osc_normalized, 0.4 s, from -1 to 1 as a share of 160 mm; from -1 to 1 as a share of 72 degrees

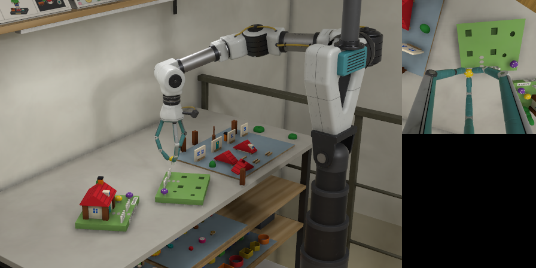R 515 208 93, 0 0 -100, 0 100 0, 19, tips 0 -16 199, 13 7 199, -14 8 199. Base. Camera -922 1676 1001, 62 -69 -37, -75 -66 0

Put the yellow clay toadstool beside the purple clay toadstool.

[-0.398, 0.365, -0.116, 0.000, 0.000, 0.000, 0.96, 0.000, 0.000, 0.000, 0.000, 0.000, 0.000, 0.000, 0.000, 0.000, 0.000, 0.000, 0.000]
